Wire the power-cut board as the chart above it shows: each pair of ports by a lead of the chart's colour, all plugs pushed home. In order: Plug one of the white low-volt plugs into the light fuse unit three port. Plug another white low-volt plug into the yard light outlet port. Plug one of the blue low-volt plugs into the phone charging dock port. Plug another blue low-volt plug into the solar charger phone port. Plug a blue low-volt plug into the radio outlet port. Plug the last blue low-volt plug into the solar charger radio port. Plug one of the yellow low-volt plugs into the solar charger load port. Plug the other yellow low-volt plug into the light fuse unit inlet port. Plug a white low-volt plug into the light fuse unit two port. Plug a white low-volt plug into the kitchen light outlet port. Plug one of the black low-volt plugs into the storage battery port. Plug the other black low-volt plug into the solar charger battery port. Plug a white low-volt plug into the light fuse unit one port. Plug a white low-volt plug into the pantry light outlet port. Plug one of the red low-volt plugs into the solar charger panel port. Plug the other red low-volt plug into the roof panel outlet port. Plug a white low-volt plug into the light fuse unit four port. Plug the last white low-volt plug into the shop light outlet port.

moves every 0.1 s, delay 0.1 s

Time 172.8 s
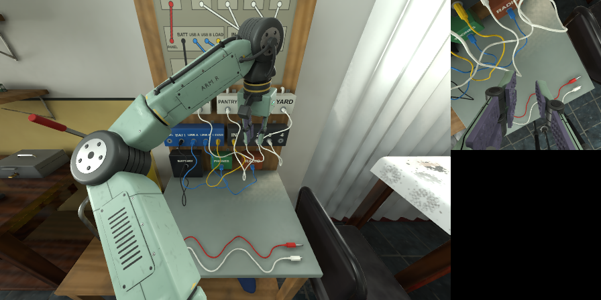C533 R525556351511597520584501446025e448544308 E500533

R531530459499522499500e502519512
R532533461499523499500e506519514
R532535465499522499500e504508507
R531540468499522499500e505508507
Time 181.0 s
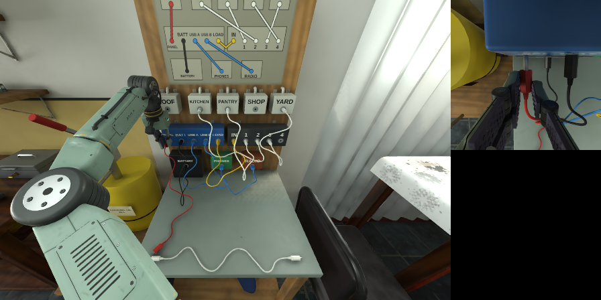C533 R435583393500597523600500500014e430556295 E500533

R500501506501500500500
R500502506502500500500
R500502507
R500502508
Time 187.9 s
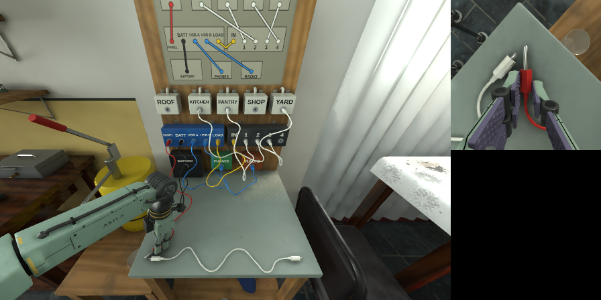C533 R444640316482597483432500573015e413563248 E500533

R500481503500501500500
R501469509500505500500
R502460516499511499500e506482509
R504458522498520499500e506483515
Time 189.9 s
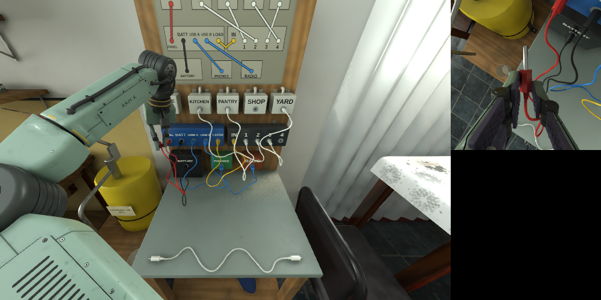C533 R442565368476596513587516546015e428542281 E500533

R498460521500529503500e515489513
R498463522500525503500e519487516
R499468525501520502500
R500481525501512502500
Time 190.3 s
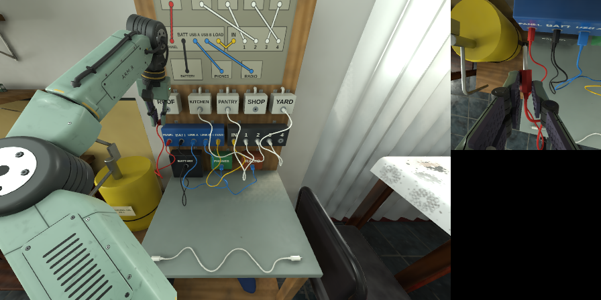C533 R441548378480596522598519508015e436537288 E500533

R499493523
R499501518501501501500
R500504512
R500503506
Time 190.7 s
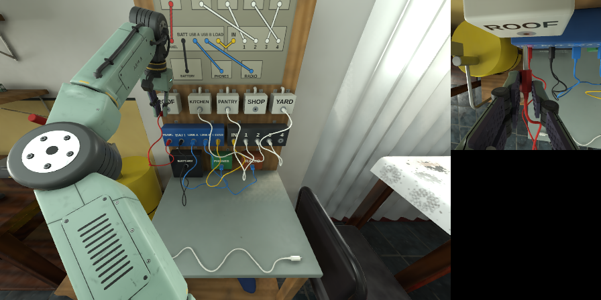C533 R441545387481595524598520500015e444535296 E500533

R500501502500500500500
hold
hold
hold
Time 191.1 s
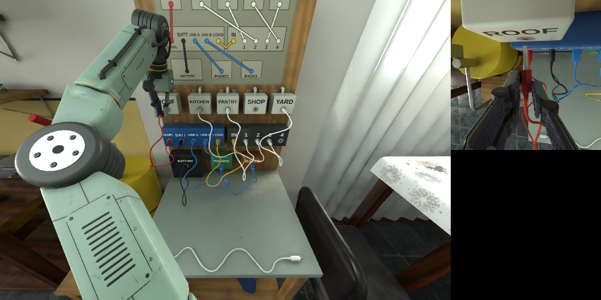C533 R441546388481595524598520500015e444536297 E500533

hold
hold
R500500502
R500500504
R500500505
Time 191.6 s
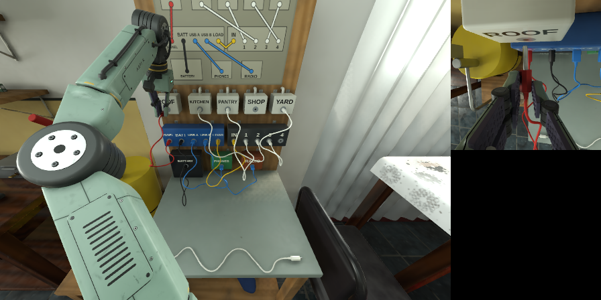C533 R441546389481595524598520500015e444536298 E500533

R500500505500501500500
R500500505
R500500506
R500500506
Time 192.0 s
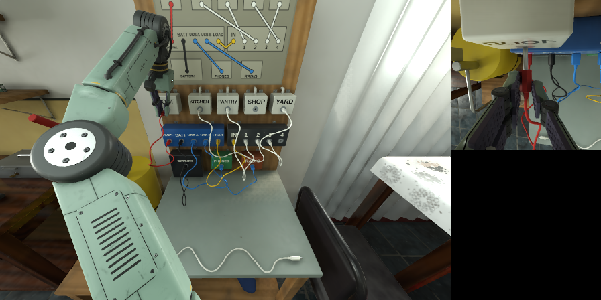C533 R441546391481595524598520499015e446536300 E500533

R500500505
R500500505
R500500505
R500500506
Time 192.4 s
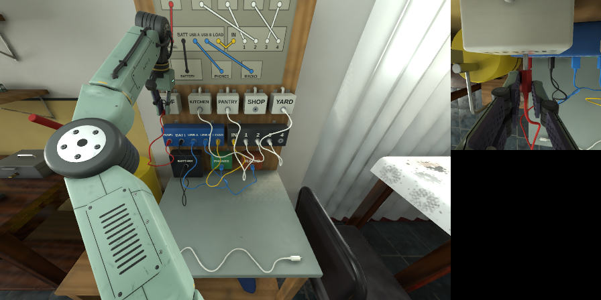C533 R441546393481595524598520499015e449536302 E500533

R500501507
R500501507502500500500
R500501506
R500501507
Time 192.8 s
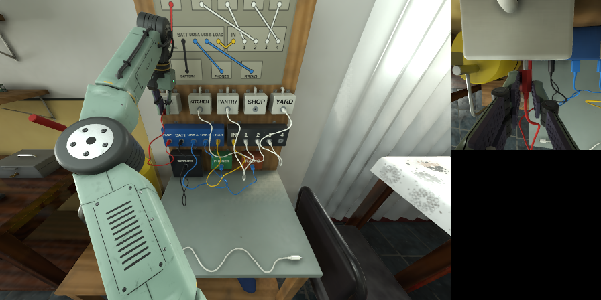C533 R441546395481595524598520499015e450536304 E500533

R500501509
R500501510
R500502511
R500502509
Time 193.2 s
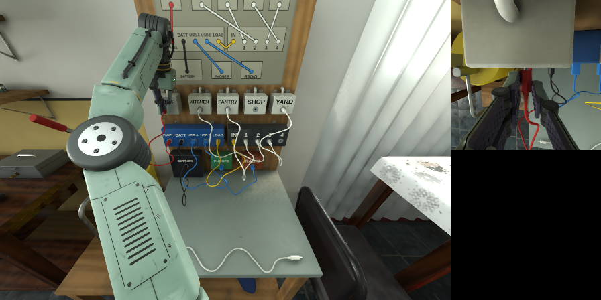C533 R441546397481595524598520500015e453536306 E500533

R500502508
hold
hold
hold
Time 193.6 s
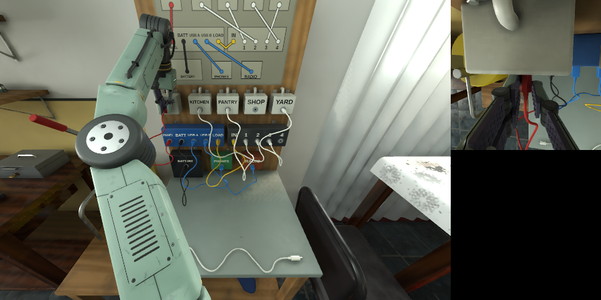C533 R441546398481595524598520500015e454536307 E500533

R500502503
R500502500502500500510
R500502500501500500509
hold
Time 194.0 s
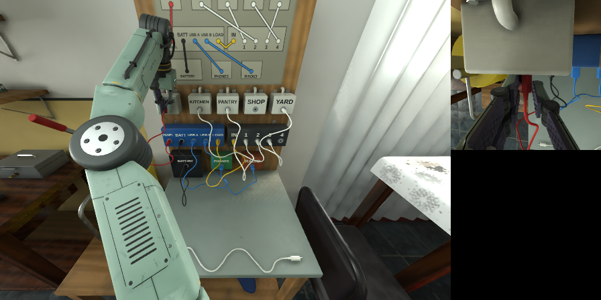C533 R441546397481595525598520500019e453537306 E500533

hold
R500498499
R500492495
R502485490
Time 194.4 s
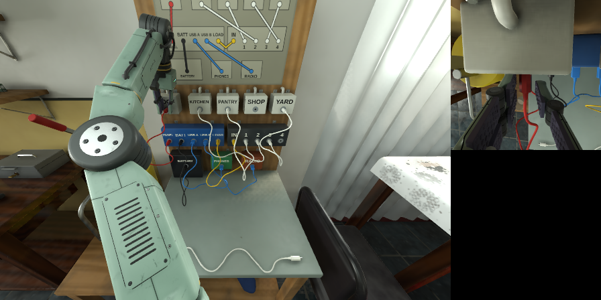C533 R441546397481595525598520500024e453537306 E500533

R506479480500498500500e496487485
R509480471500495499500e489486478
R512493462500490499500
R513509456499484498500
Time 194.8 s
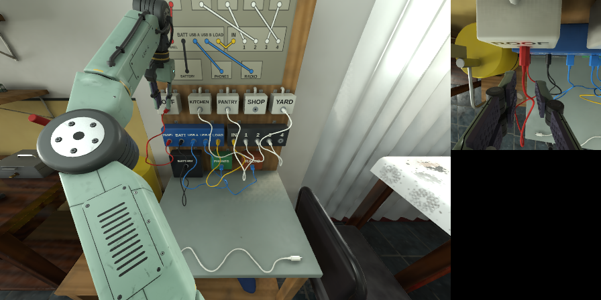C533 R444538388480595525598519505024e451532300 E500533

R508525453499479496500e464508464
R502535453499476495500e465512464
R497543453499474495500e466516463
R496544457499475495500e471517467
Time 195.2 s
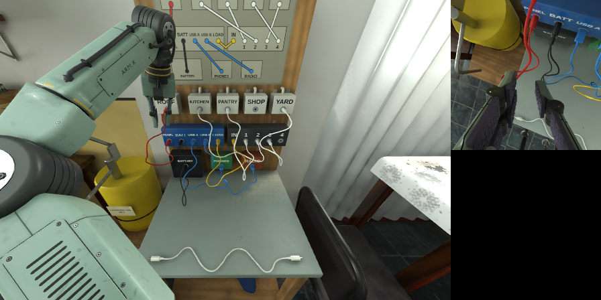C533 R447549368477596518592516536024e436535285 E500533

R495547458499474495500e474519467
R496548459499474495500e477519467
R497549460500474496500
R500550462500475496500
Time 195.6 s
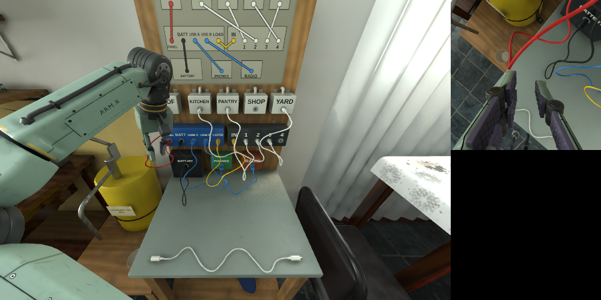C533 R445569350477597510573510567024e424542269 E500533

R502552462501475496500e484520468
R503549464501475496500e488516468
R504549462501475496500e490517467
R504549461502475496500e491519466
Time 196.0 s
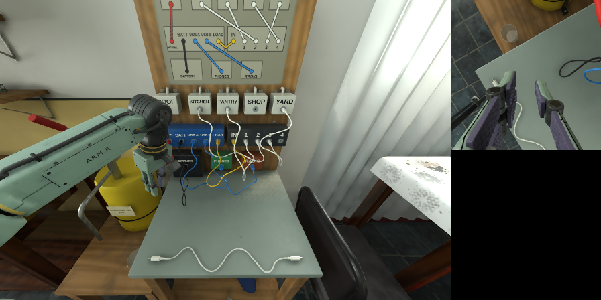C533 R446591334479598504544506590024e417550255 E500533

R503548460502475497500e493518464
R503545459502476498500
R502544458502480498500
R500542461502486498500
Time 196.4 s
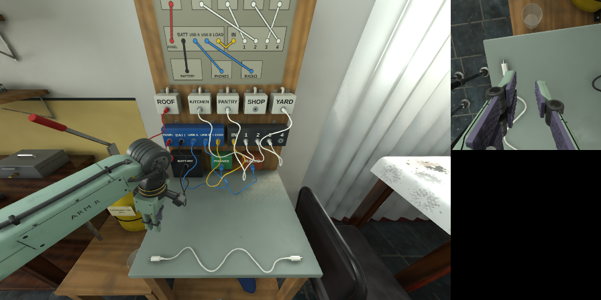C533 R447612316481598501509501600024e414558240 E500533

R499534474501493499500
R500524487
R500512496
R500504499499500500500
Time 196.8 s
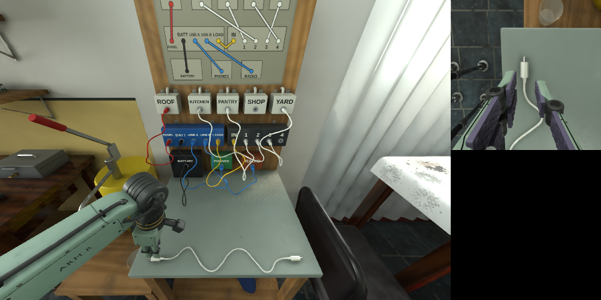C533 R447625306483598501500499600024e414566227 E500533

hold
hold
hold
R499507500e500500499
R499515499e499504497
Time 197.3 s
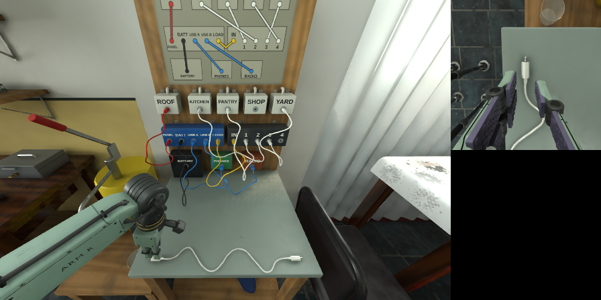C533 R447625306483598500500500600024e414567228 E500533

R499521499e499508500
R500524500500499500500
R500522500
R500518500
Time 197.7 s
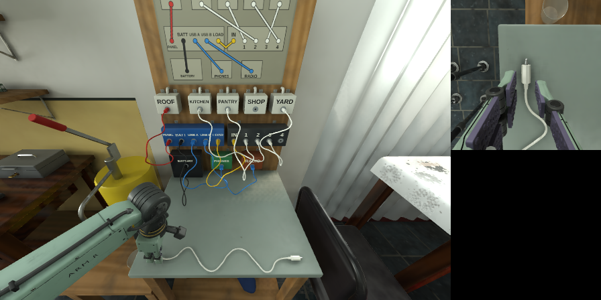C533 R447633306483598500499500600024e413570228 E500533

R500513500
R500509500
R500504500
R500501500500500500476
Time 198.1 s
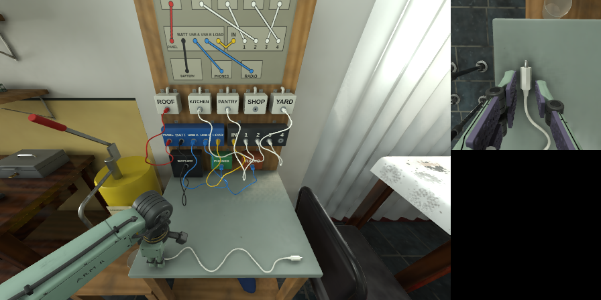C533 R447640306483598500499500600024e413573228 E500533

R500501500
hold
hold
hold
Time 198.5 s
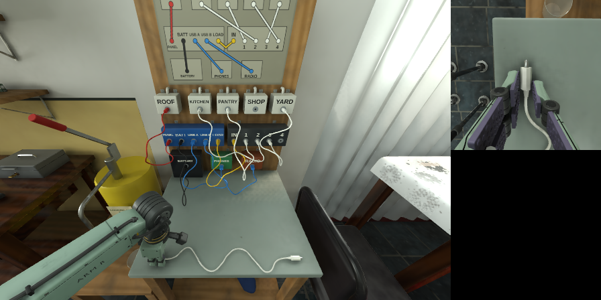C533 R447640306483598499499500600014e412573228 E500533

hold
hold
hold
R500499500
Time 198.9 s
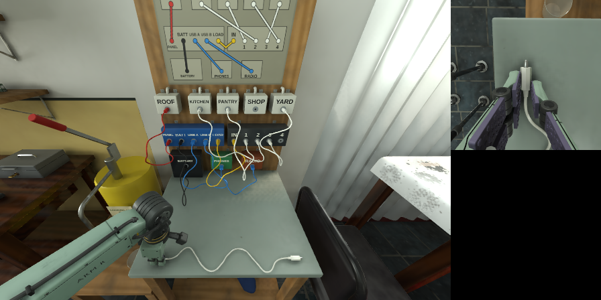C533 R447640306483598500499500600013e412573228 E500533

R502492501
R505483501
R516474504e499484511
R528469507500501500500e500479526
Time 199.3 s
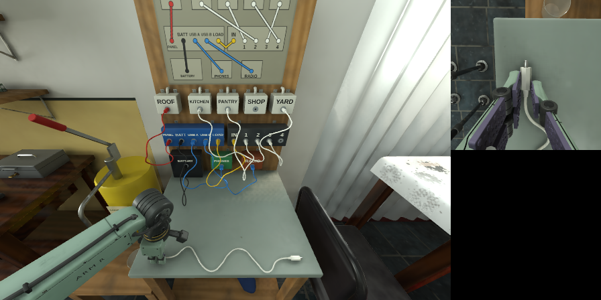C533 R448636306482598500499500600013e413572229 E500533

R540471511499503500500e500478542
R549475514498507499500e502479553
R553480515497513500500e505480561
R556483516496519500500e511482568
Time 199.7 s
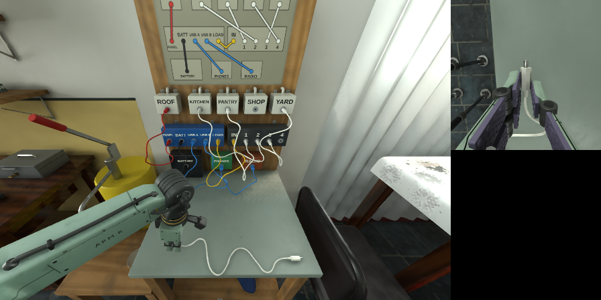C533 R464624311482598500504501600013e413562245 E500533

R557486516496522500500e517484569
R557487516496524500500e524485568
R557486517496524501500
R557485517496524501500
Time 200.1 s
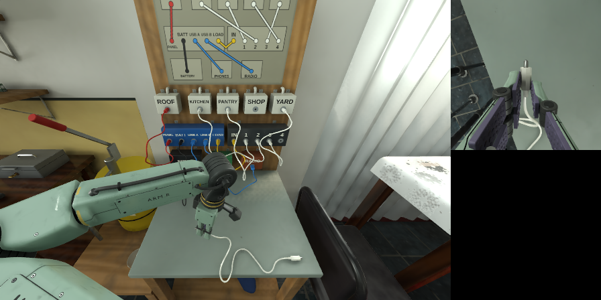C533 R488617317481598500535507594013e420554274 E500533

R557482517496524502500
R556480515496524502500
R556480513497524502500
R556482512497523502500
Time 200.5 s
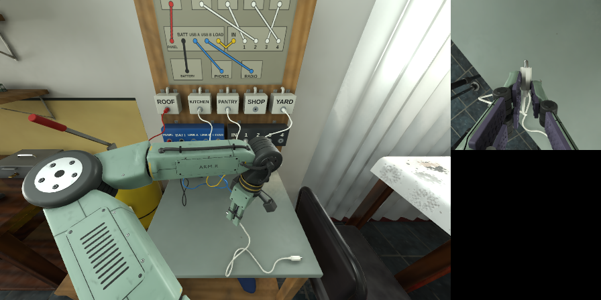C533 R512610324477597501565514575013e438549301 E500533

R556483511497523503500e556488536
R556483512498524504500e558488530
R557482514499524504500e559492526
R556482516499524503500e558495521
